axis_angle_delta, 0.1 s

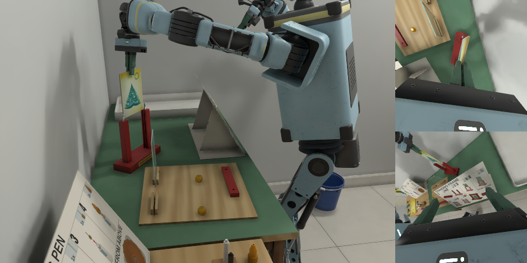R 375 -210 466, 39 63 -68, 48 -76 -43, 110. L 585 343 369, 0 18 -98, 100 2 0, 3. Base. Camera -233 1371 652, 43 -82 -38, -89 -46 -1

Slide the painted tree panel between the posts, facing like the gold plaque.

right position: 0.0 0.0 0.0
left position: 0.1 0.0 -0.4; gripper: 0.0
base: 0.0 0.0 0.0
